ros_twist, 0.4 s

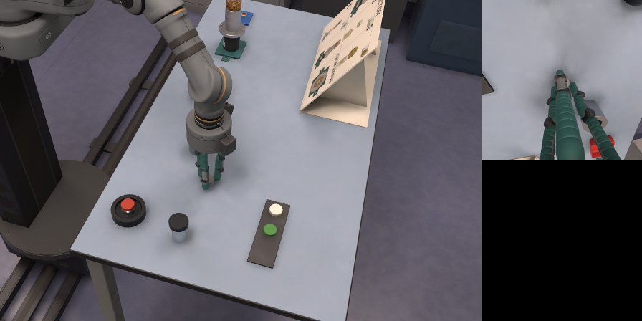R 635 -186 880, 1 -1 -100, -85 -53 0, 31. Camera 875 -981 1904, -13 64 -75, 96 27 6

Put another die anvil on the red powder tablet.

twist: {linear: {x: -0.059, y: -0.058, z: 0.067}, angular: {x: 0.00, y: 0.00, z: -0.26}}
gripper: {position: 0.025}
